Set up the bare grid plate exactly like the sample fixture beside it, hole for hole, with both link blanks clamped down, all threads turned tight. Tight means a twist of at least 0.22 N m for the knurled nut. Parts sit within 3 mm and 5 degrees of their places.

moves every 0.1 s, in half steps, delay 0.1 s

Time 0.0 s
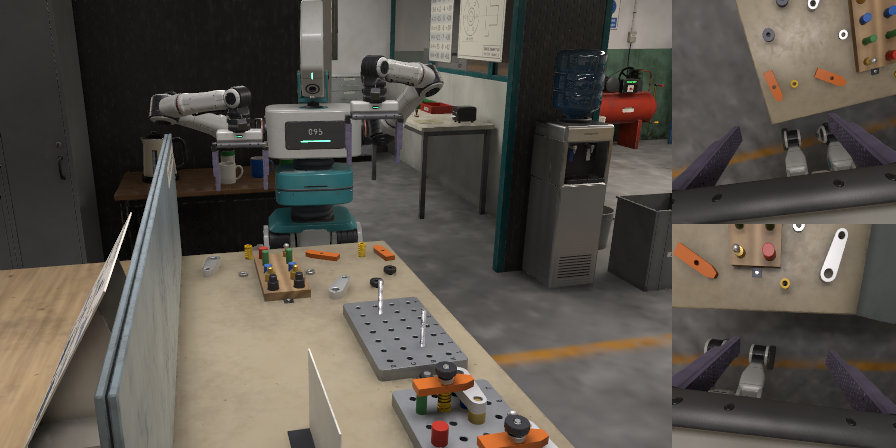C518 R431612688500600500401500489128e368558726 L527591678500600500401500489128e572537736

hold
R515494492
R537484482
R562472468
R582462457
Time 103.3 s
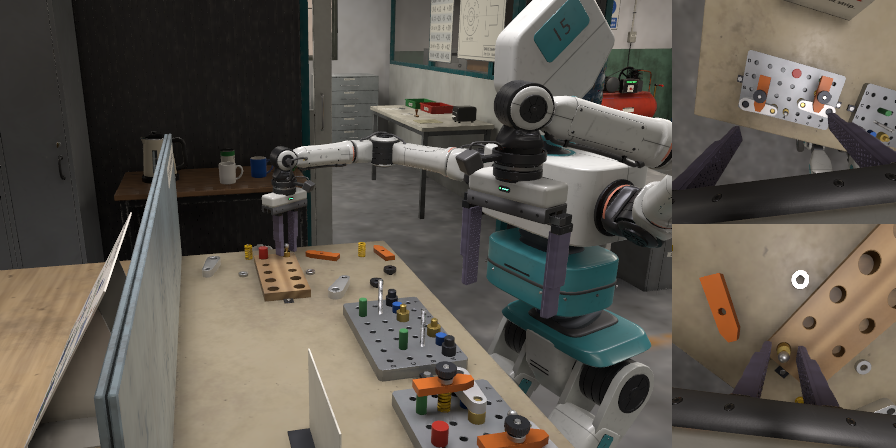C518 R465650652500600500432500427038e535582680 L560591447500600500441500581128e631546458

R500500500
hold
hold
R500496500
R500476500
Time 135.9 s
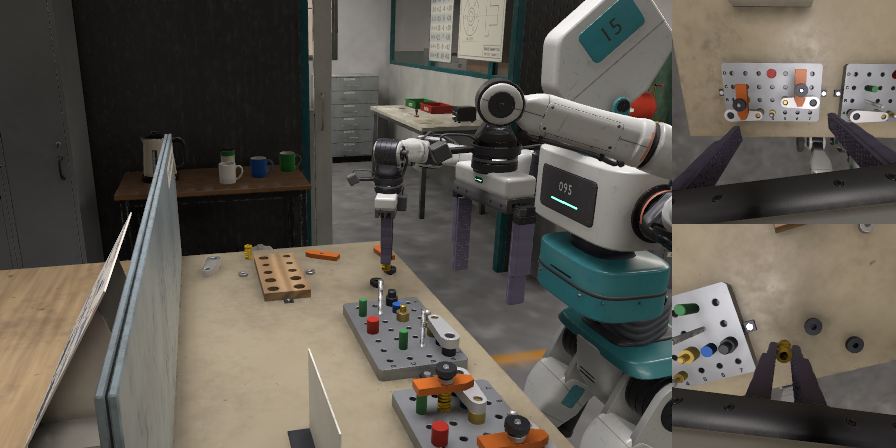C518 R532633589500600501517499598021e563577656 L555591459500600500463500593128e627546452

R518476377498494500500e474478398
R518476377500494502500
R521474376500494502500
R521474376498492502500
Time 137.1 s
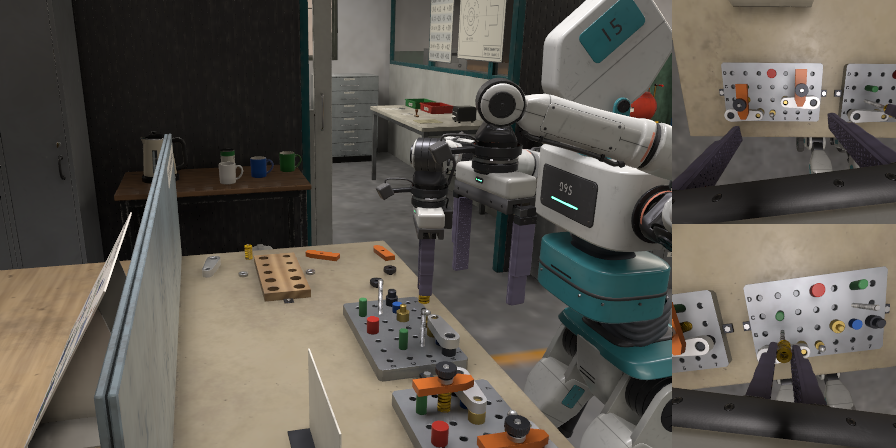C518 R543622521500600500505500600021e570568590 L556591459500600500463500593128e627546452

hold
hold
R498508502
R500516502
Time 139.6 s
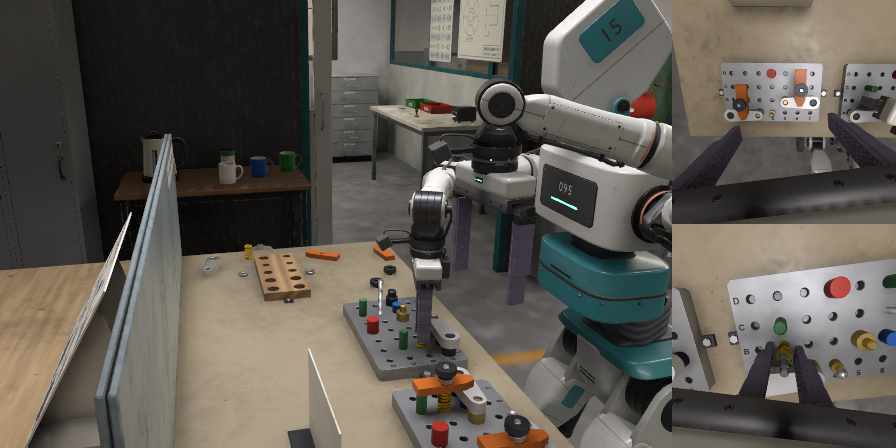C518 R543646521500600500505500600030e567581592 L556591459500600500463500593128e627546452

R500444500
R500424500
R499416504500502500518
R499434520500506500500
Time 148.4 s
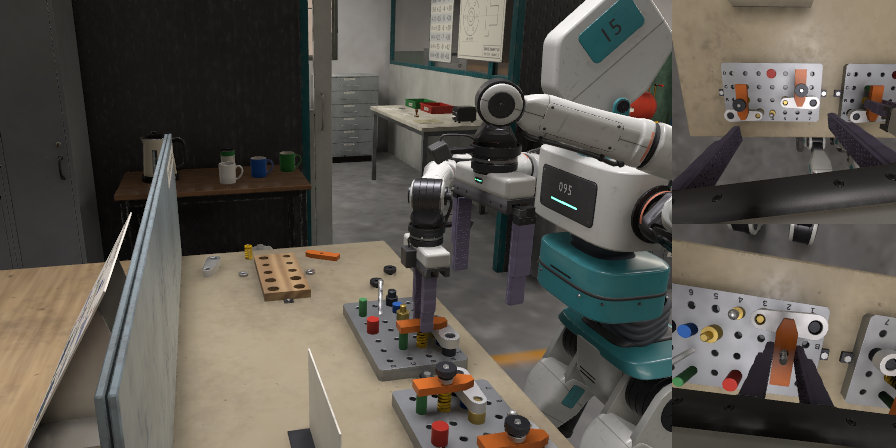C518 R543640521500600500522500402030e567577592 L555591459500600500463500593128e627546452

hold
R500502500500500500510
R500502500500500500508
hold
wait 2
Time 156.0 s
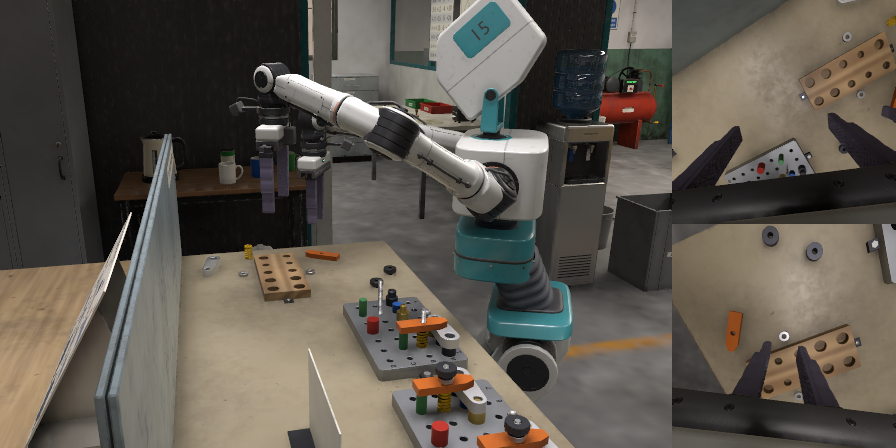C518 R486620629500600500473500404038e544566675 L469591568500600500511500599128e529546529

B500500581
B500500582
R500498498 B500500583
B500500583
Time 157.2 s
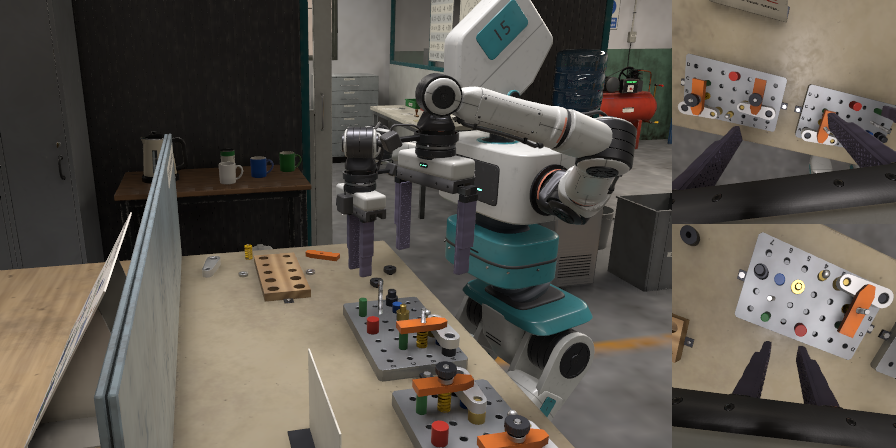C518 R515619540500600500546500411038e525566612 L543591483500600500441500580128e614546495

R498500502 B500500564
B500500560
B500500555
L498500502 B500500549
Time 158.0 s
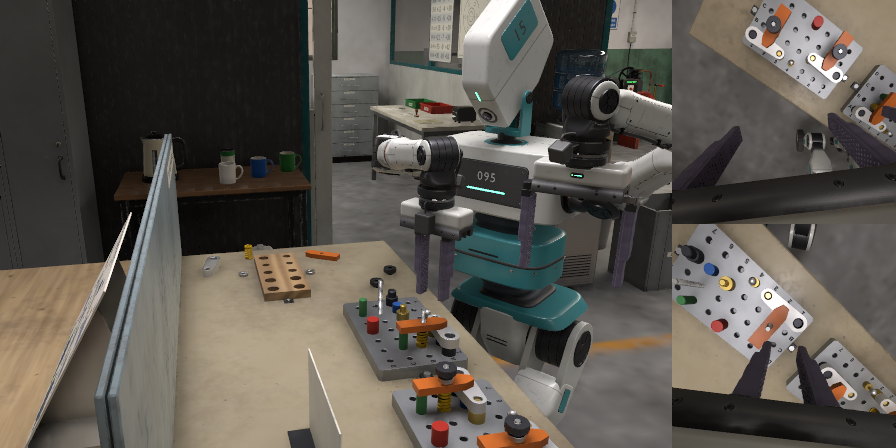C518 R547619511500600500573500432038e532566583 L592591467500600500417500556128e655546502

R498500500 B500500521
L498500500 B500500515
R498500502 B500500508
L498500502
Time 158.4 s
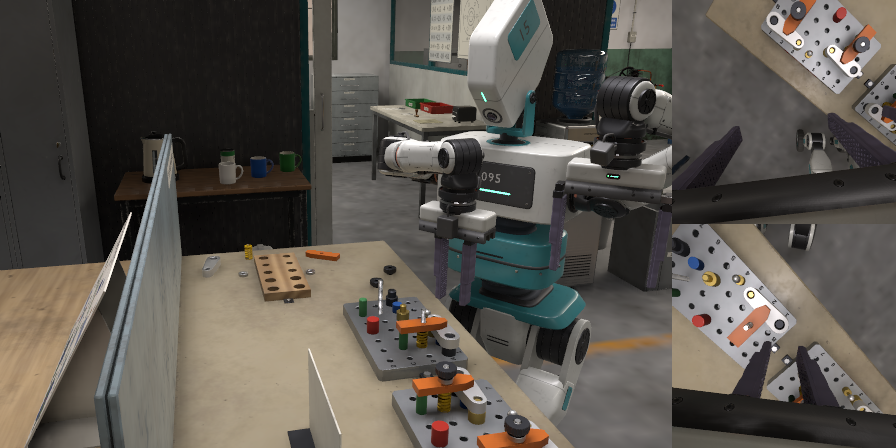C518 R554619507500600500578500437038e535566578 L603591466500600500414500550128e663546505

hold
hold
hold
R480500521500490500540
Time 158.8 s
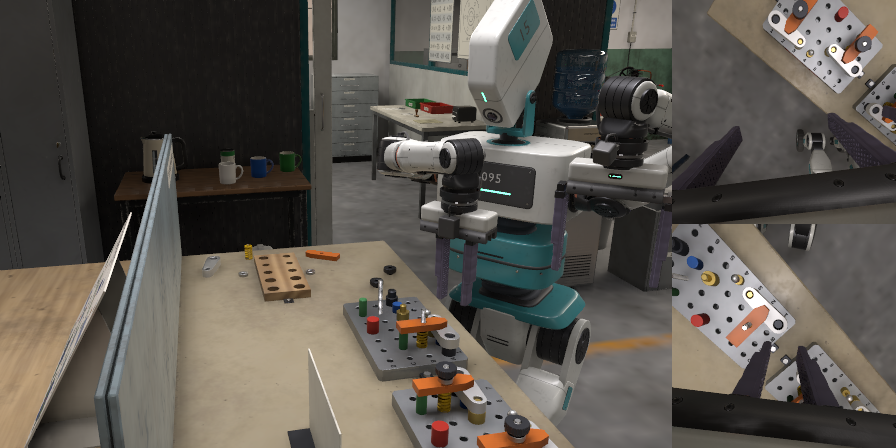C518 R554619507500600500578500437038e534566578 L603591466500600500413500550128e663546505

R456500543500480500540
R428506567502468498540
R413516587505460497540
R405520596505456497540
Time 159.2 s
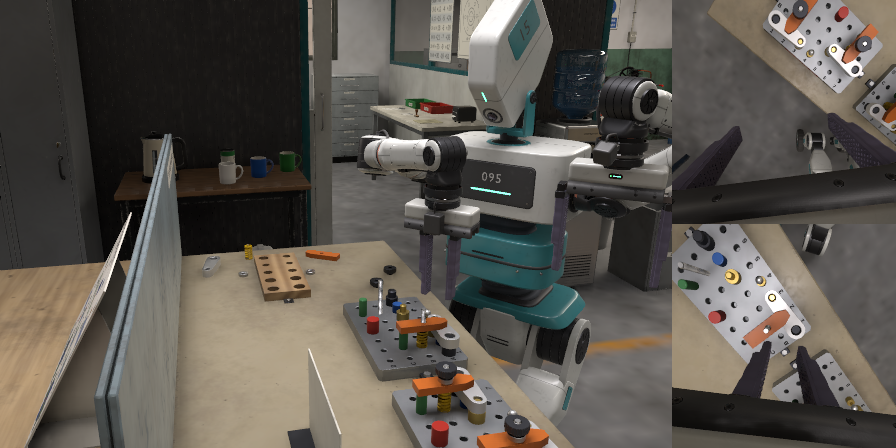C518 R546620515500600500586500449041e520566585 L603591466500600500413500550128e663546505

R403520597504454499540
R403520596504454499540
R403520596504456499527
R403520597506456501500
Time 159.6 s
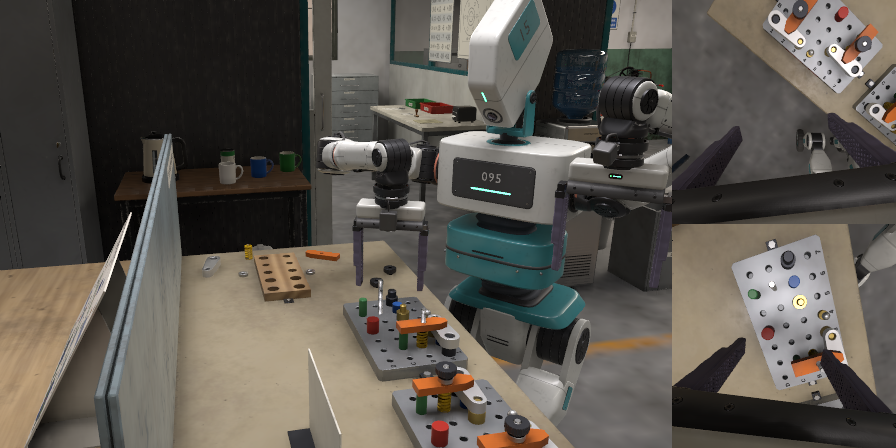C518 R524624536501600502598500481121e498570604 L603591466500600500413500550128e663546505

R403518597506454501500
R403520597506454499500
R401520595504456501500
R401520595504456501500
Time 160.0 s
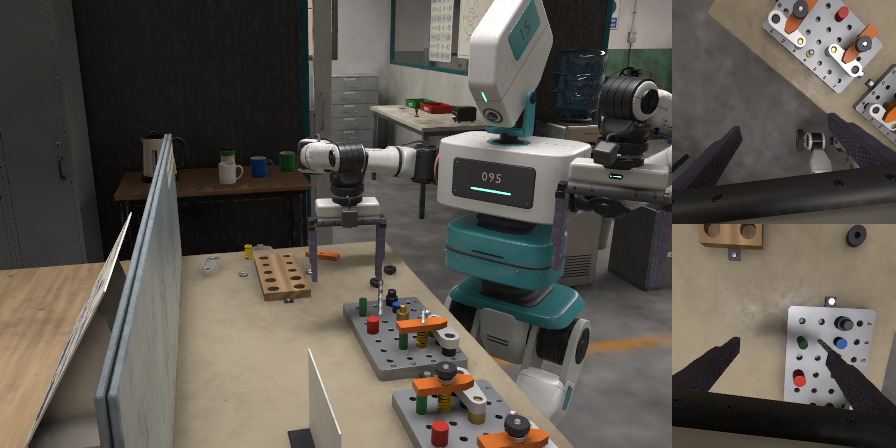C518 R503629558499600505599500516128e486575626 L603591466500600500413500550128e663546505

R403520596504456501500
R403520594504456503500
R403518594504454503500
R403518594504454503500e506504586
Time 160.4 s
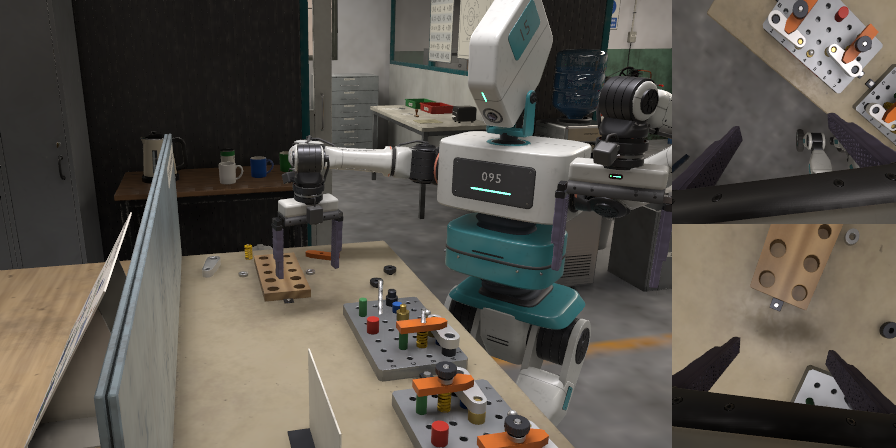C518 R481633578497600506588500548128e482579648 L603591466500600500413500550128e663546505

R403520594504456503500
R403520594504456503500
R402520593504454503500
R402518593503454505500
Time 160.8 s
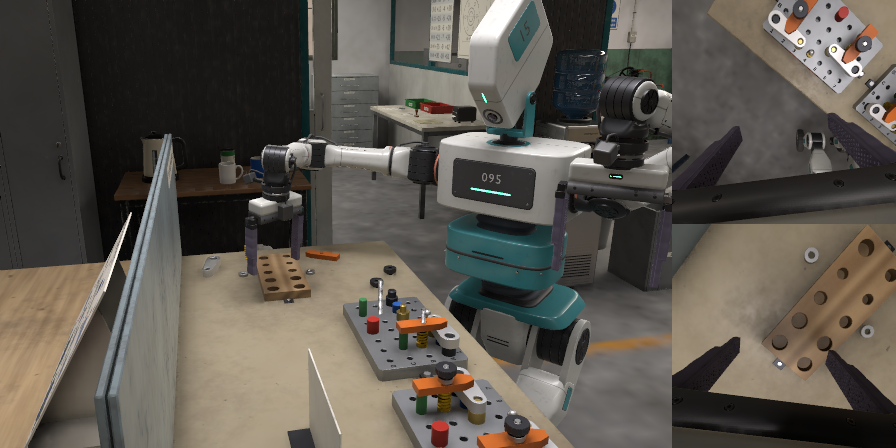C518 R459638599493600506566500575128e484581667 L603591466500600500413500550128e663546506

R403520594503456505500
R403520594501456504500
R403520594501454504500
R404518592501454504500
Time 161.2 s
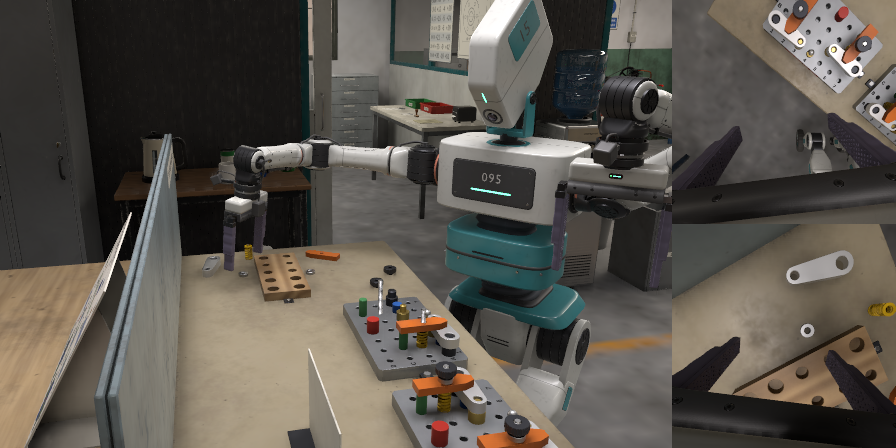C518 R438642620489599504537500593128e488584678 L603591466500600500413500550128e663546506

R407518584501458504500
R428520565501468504500
R452518543501478504500e499498496
R474510520502488502500e499496496
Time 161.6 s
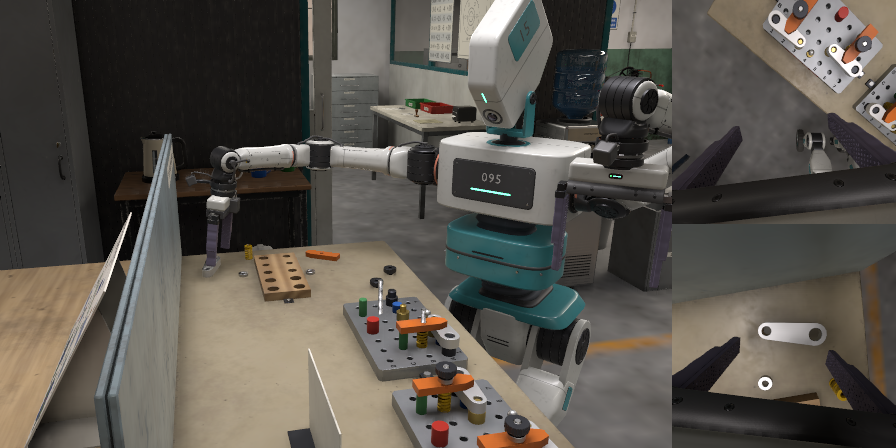C518 R419647638487599501507500600128e489585681 L603591466500600500413500550128e663546506

Re501498496
hold
hold
R492504497
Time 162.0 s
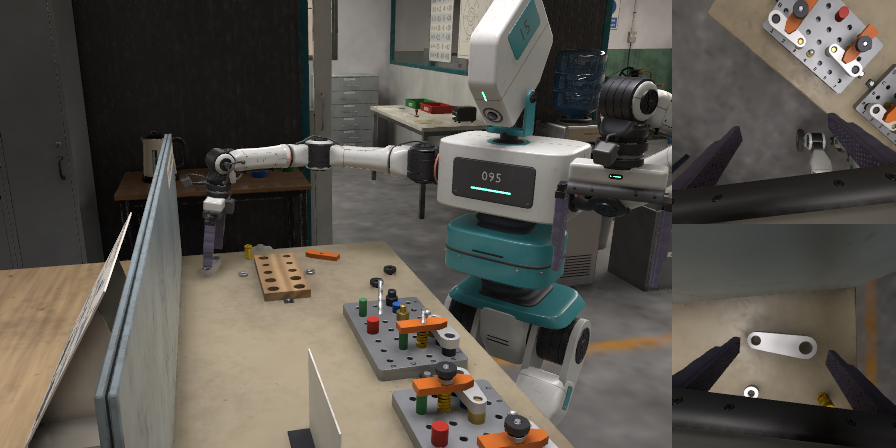C518 R415648641486599501502500600128e488584680 L603591466500600500413500550128e663546505

R487510494
R491520494
R496528497
R500528500
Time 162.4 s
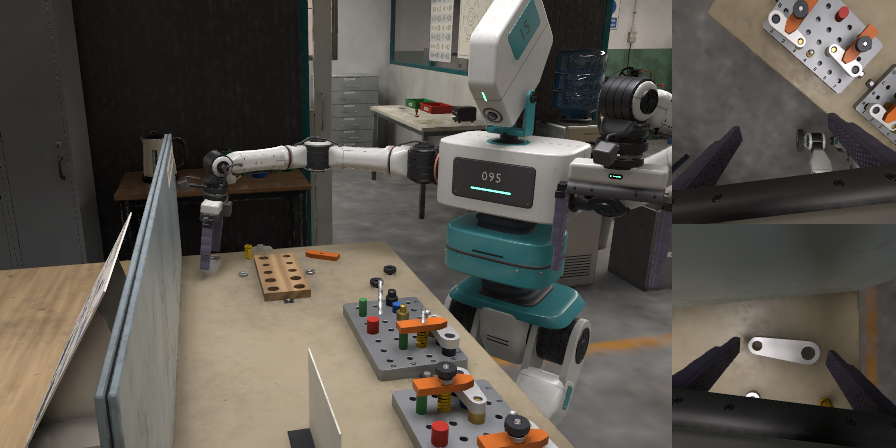C518 R414651640486599501502499600128e487585678 L603591466500600500413500550128e663546505

R500522500
R500514500
R500510500
hold
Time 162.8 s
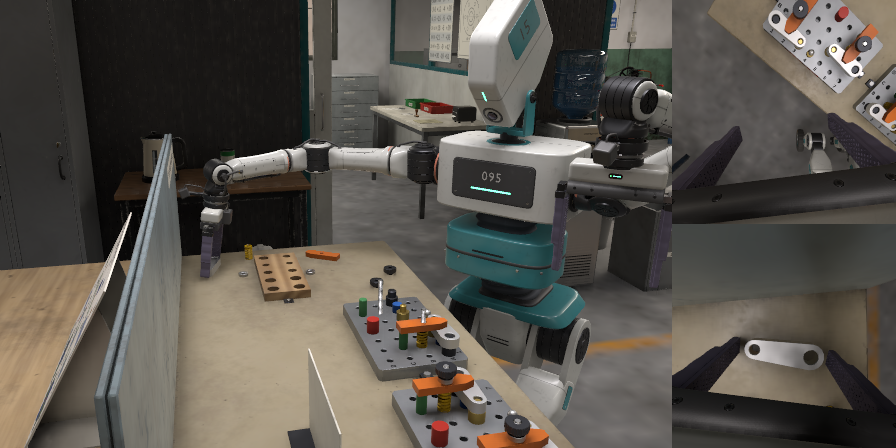C518 R414655640486599501502499600128e487586678 L603591466500600500413500550128e663546505

hold
R500500498500500500460
R500500500500500500460
R500500500500500500460
hold
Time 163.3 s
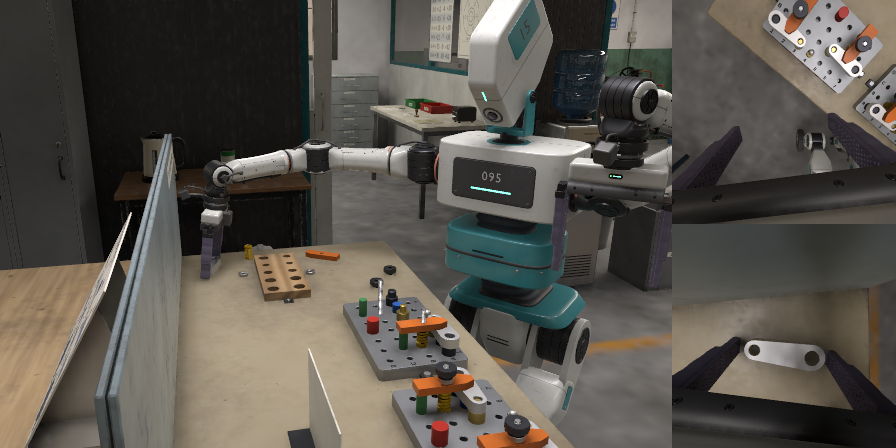C518 R414656640486599501502499600123e487586678 L603591466500600500413500550128e663546505

R500500500500500500460
R500500500500500500490
R500500500500500500490
R500500500500500500490
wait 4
R505480497
R516460490
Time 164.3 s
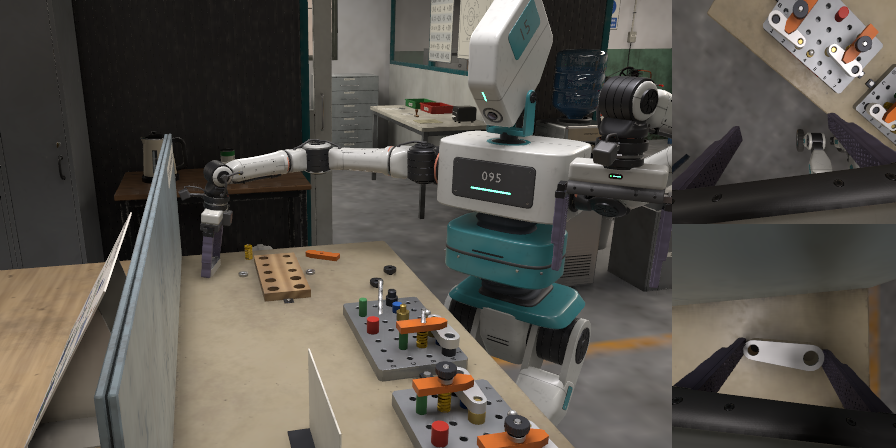C518 R414656640486599501502499600112e487586678 L603591466500600500413500550128e663546505

R545456471500498500500
R575462452500496500500
R595468439500494500500
R606472432498494498500
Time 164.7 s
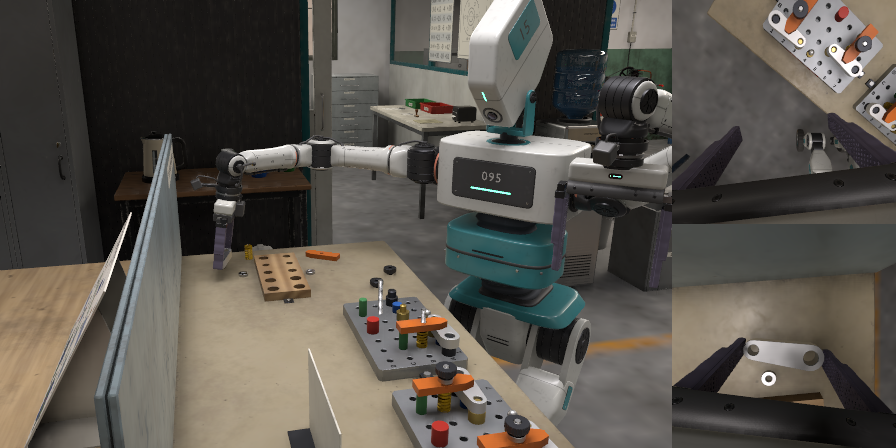C518 R426647632485599501500499600112e490585683 L603591466500600500413500550128e663546505

R609474429498494498500
R609474429500494498500
R611474429500494498500
R611474429498492498500e487488478 Le500502500
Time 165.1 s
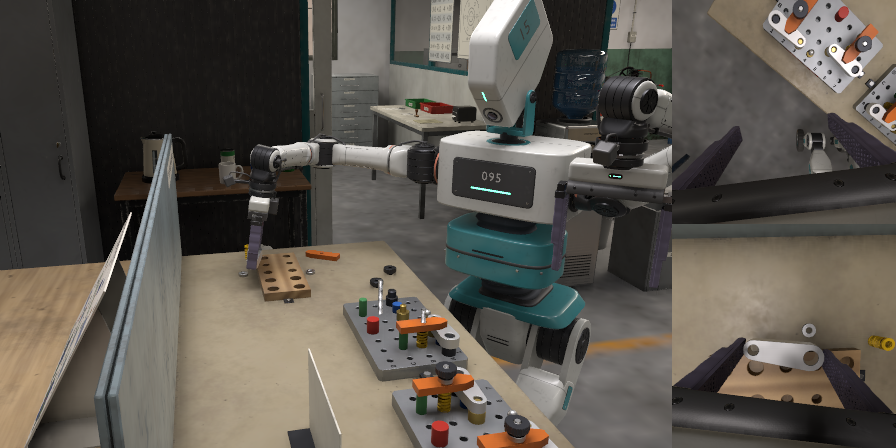C518 R449641617484599500496499600112e491584685 L603591466500600500413500550128e663546505

R611474429499492496500
R609474429500494498500
R609476429500494498500
R611476427500494498500
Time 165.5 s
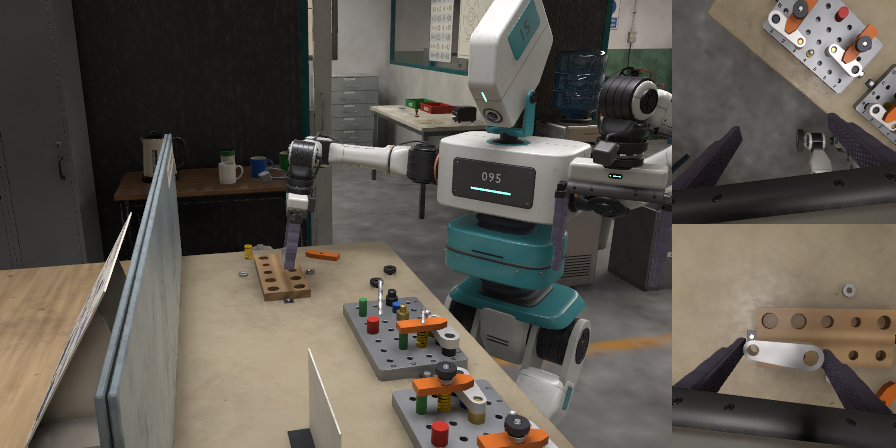C518 R473635602485599499491499600112e488582678 L603591466500600500413500550128e663546505

R611474427498494498500e479476418
R609474429498492498500
R609474429500492498500
R609474429500494498500
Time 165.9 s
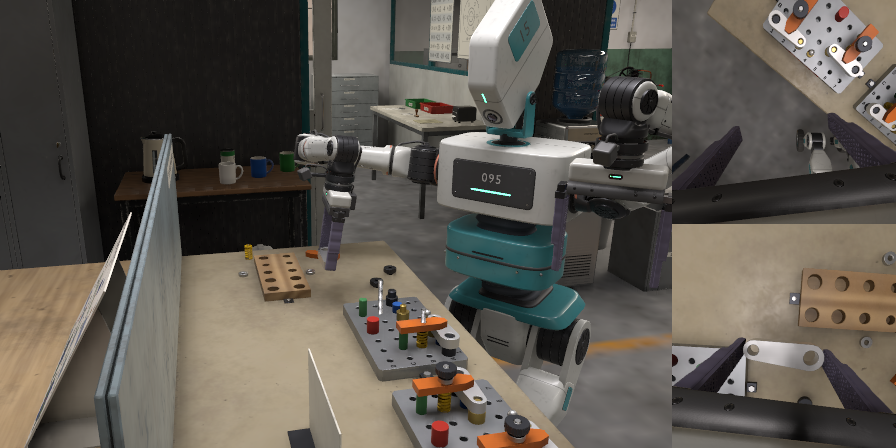C518 R501629584485599498485499599112e482576654 L603591466500600500413500550128e663546506

R609474429500494498500
R609476429498492498500e521454386
R606480432498492500500e532446394
R597492439498494500500e536462403
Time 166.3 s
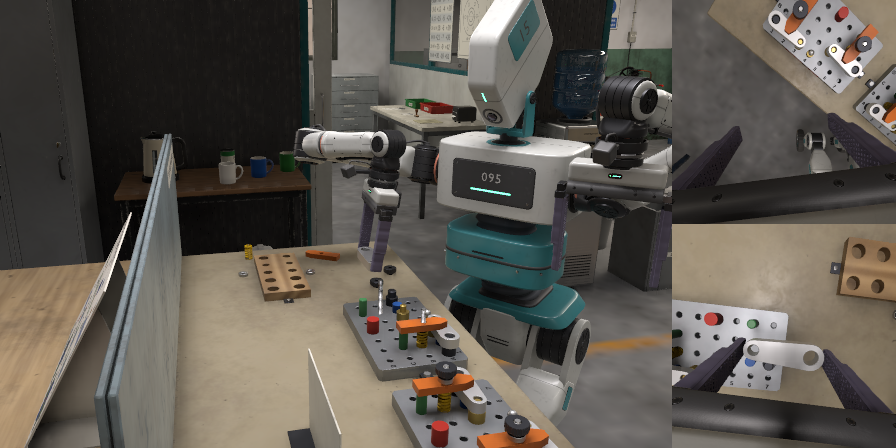C518 R522624571485599498481499598112e485570634 L603591466500600500413500550128e663546505

R571522453e526496427
R541550470498498498500e513518456
R518562487e501528480
R507558497e497526493
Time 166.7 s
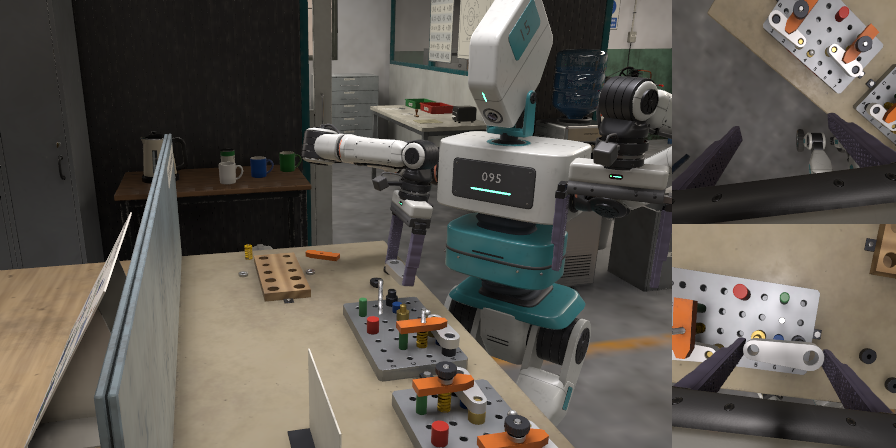C518 R535631562486599497478500598112e491567617 L603591466500600500413500550128e663546505

R500534500
hold
R500498500
hold
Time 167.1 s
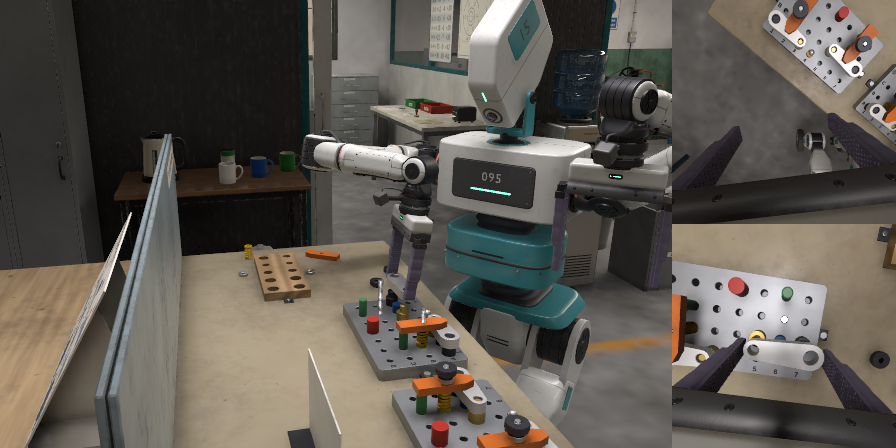C518 R536637562486599497478500598112e490571616 L603591466500600500413500550128e663546505

R498500500
R493504495
R489508490500498500500
R493508491
R498510498
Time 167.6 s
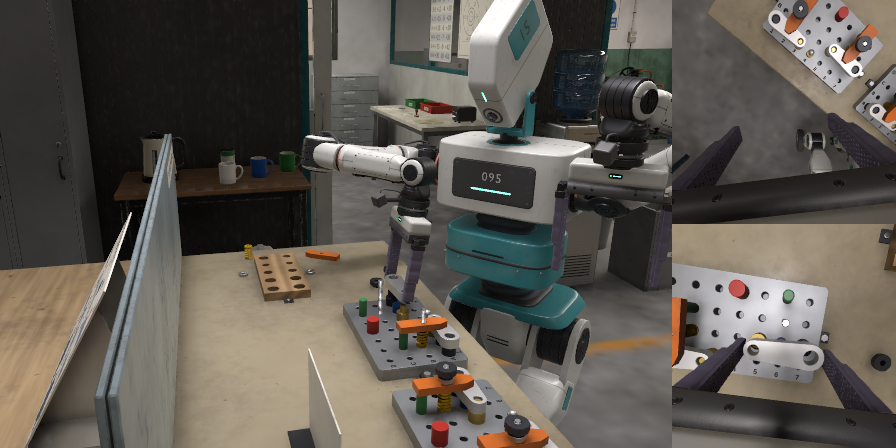C518 R534638561486599497478500597112e490571616 L603591466500600500413500550128e663546505

R502516500
R500522500
R500522500
R500520500
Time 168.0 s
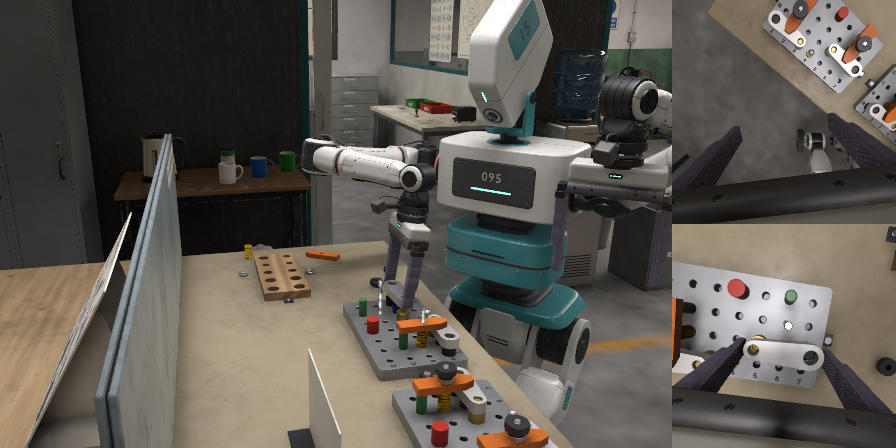C518 R534643560486599497477500597112e490574616 L603591466500600500413500550128e663546505

R500512500
hold
hold
R500502500500500500510
R500502500500500500509
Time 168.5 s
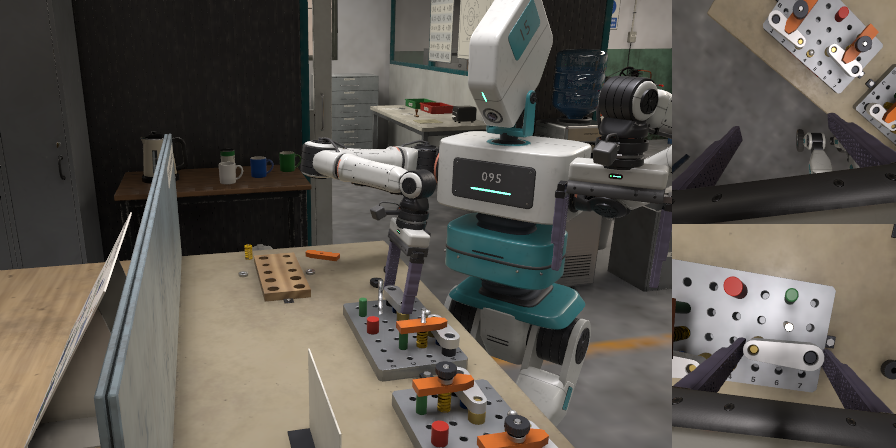C518 R534645560486599497477500597112e490575615 L603591466500600500413500550128e663546505

hold
hold
R500482500
R500452500
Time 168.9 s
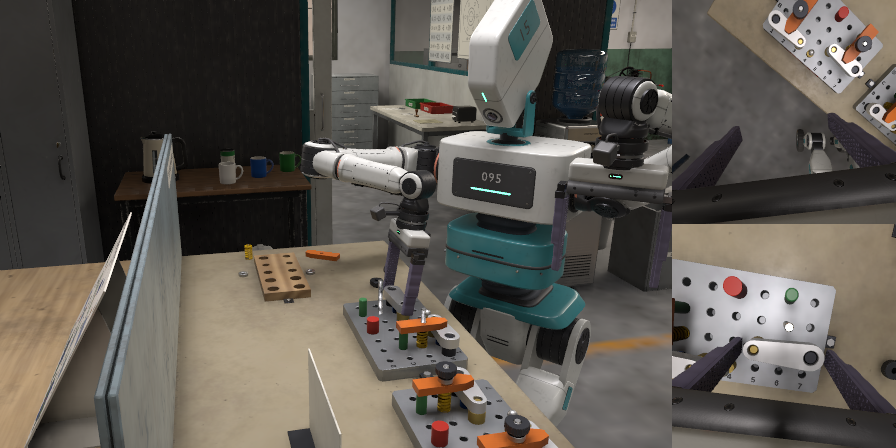C518 R534645561486599497477500597121e490575615 L603591466500600500413500550128e663546505

R493428505500500500460
R482416513500500500460
R459430530500502498460
R431468551503504496463
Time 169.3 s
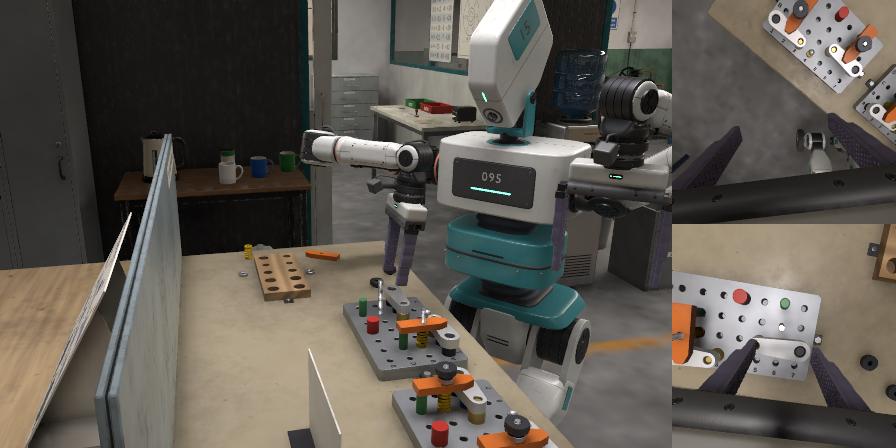C518 R531629563486599496477500597071e490568618 L603591466500600500413500550128e663546505

R408500568503502496500
R397516574501502496500e474524623
R394522578501504496500
R394522578503504496500
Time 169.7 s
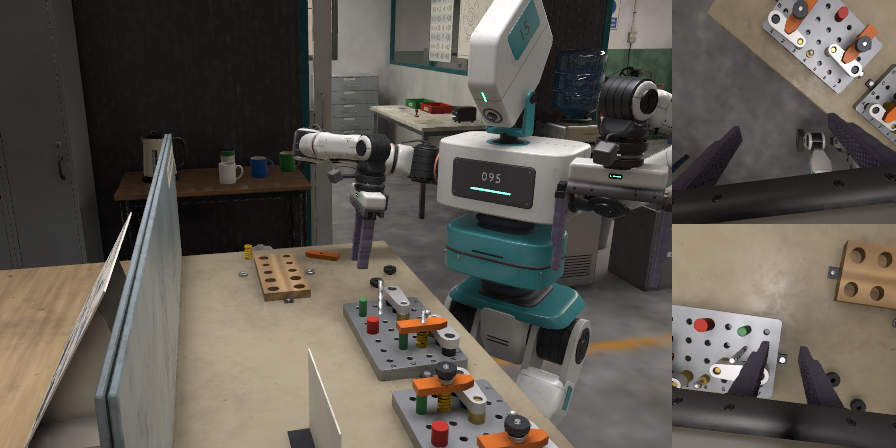C518 R510629577490599497479501598044e483571641 L603591466500600500413500550128e663546505

R392524577503504496500
R392524577503504496500
R392524579
R392522577502502498500
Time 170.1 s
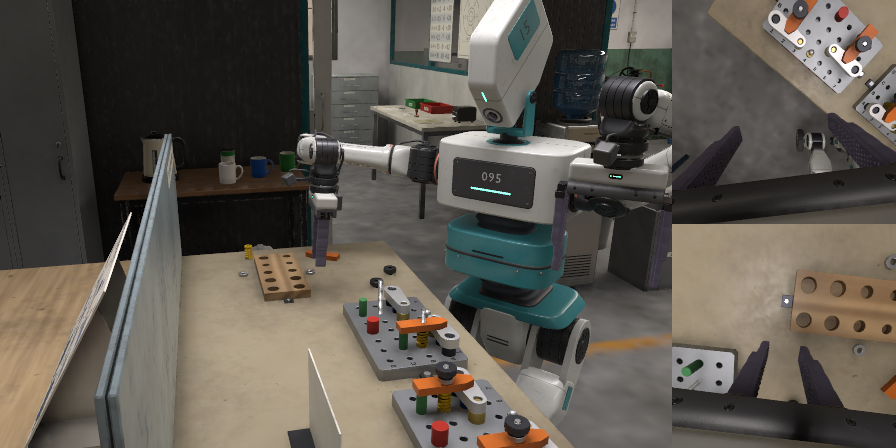C518 R487634595493600498482500598044e484578667 L603591466500600500413500550128e663546505

R392522577503504496500
R392524577503504496500
R390524577502504498500
R390522575500504498500
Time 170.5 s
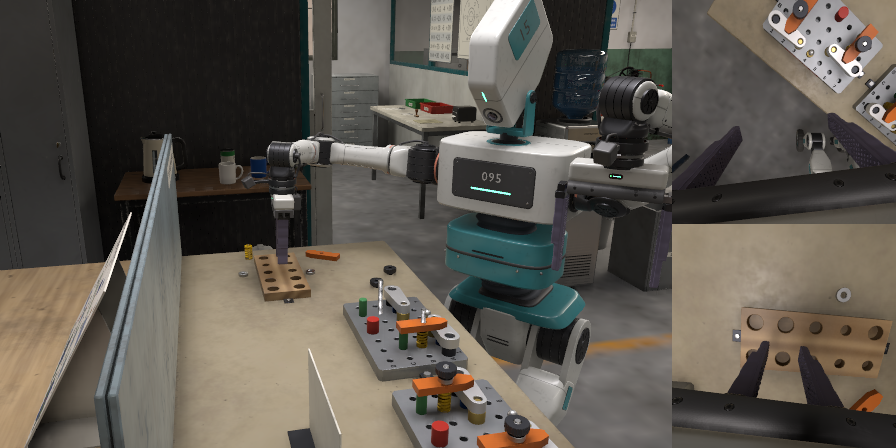C518 R463639612497600500484500599044e489582681 L603591466500600500413500550128e663546505

R397524572500502498500
R406530568502502498500
R427536549
R462540522500502500500
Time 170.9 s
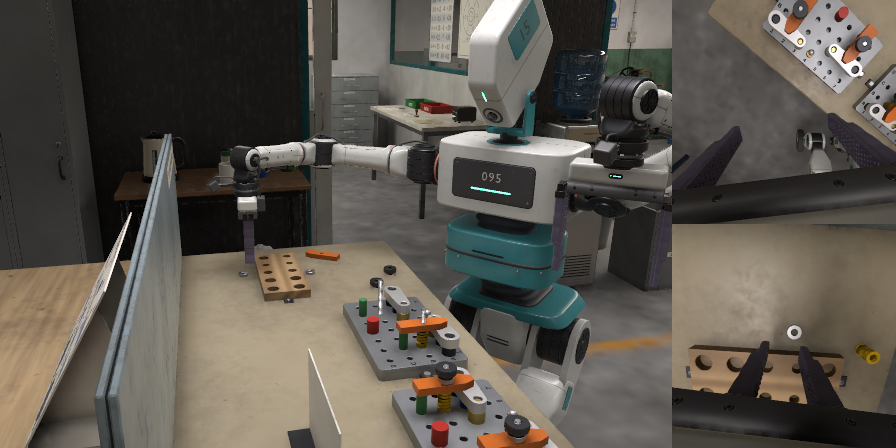C518 R441645628500600500486500599044e490584684 L603591466500600500413500550128e663546505

R485532506e498498498 Le498500500
R496516499502500502500
hold
hold
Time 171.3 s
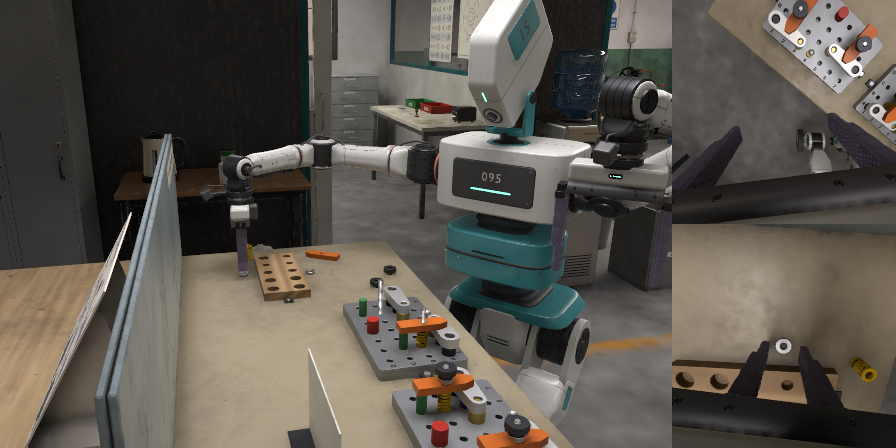C518 R438650630500600500487500599044e490584684 L603591466500600500413500550128e663546505

hold
R500514500
R498528500
R498530500
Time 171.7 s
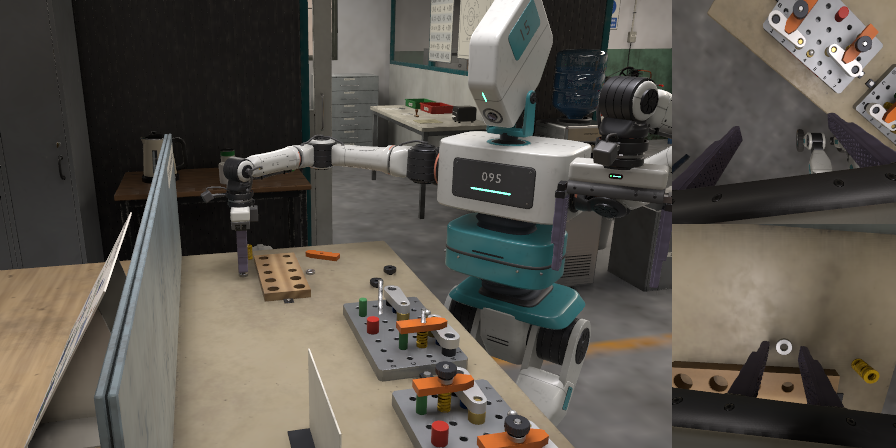C518 R438653630500600500487499599044e490584684 L603591466500600500413500550128e663546505

R500522498500500500460
R502512500500500500460
R500504500500500500460
hold
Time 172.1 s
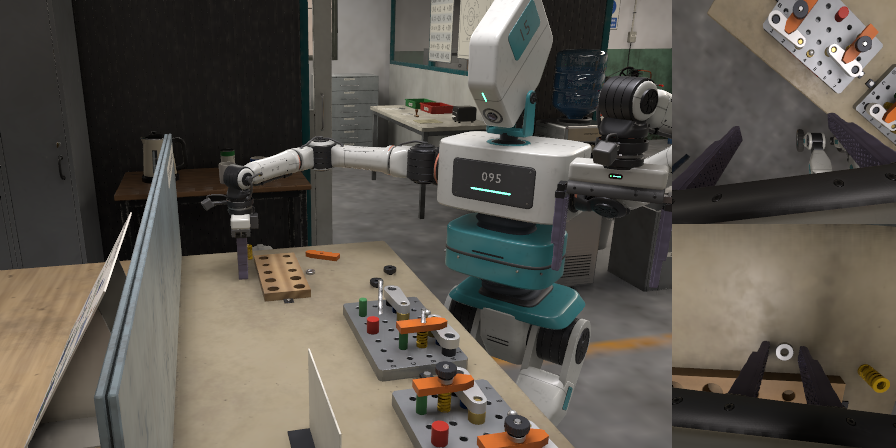C518 R438657629500600501487499599032e490585683 L603591466500600500413500550128e663546505

R500500500500500500475
hold
R500494498
R507472493
R517450481
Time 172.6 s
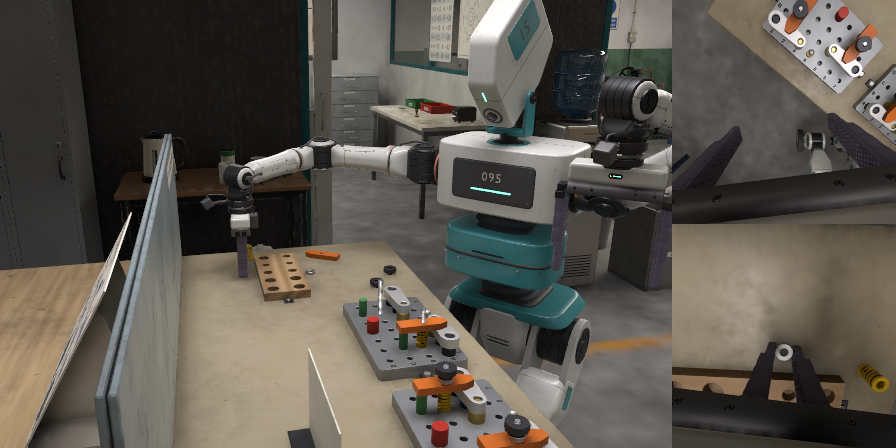C518 R438656629500600501487499599025e490585683 L603591466500600500413500550128e663546505

R544444455
R571450427
R583464412
R589476405
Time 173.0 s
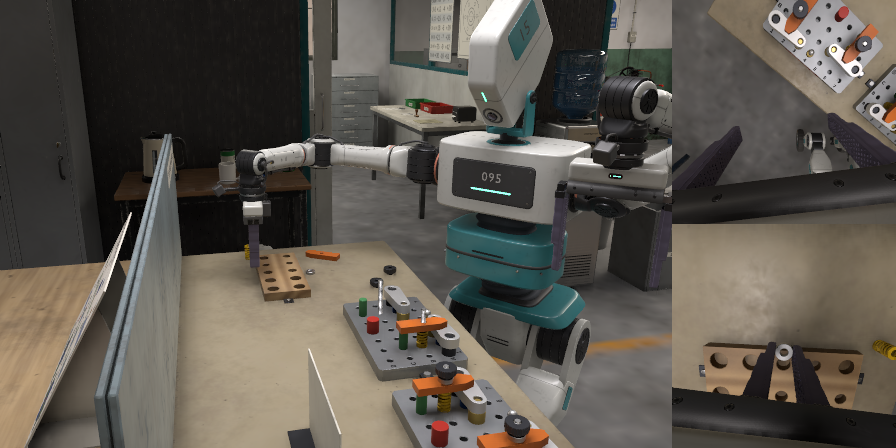C518 R449644617499600501487499599025e489583682 L603591466500600500413500550128e663546505

R591480404e483486455
R593480406e481484444
R593478406e481486432
R591482405e482486422
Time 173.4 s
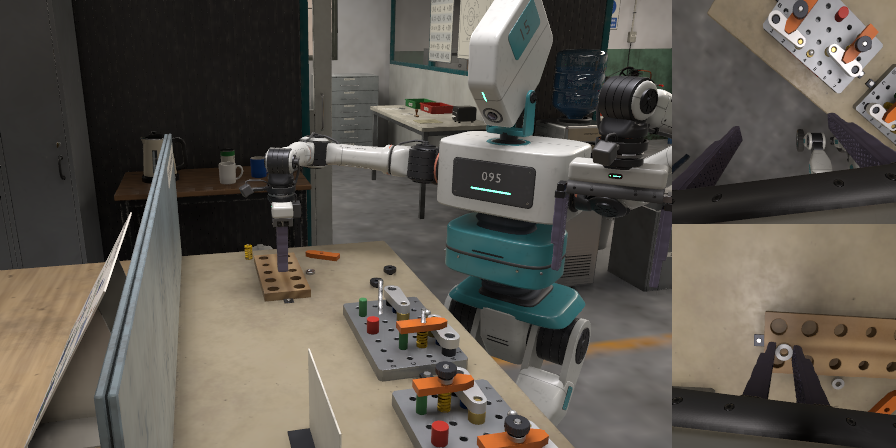C518 R470639596499600501487499599025e485581671 L603591466500600500413500550128e663546505

R591482405e487480419
R591480405e492480412
R591480405
R591480405
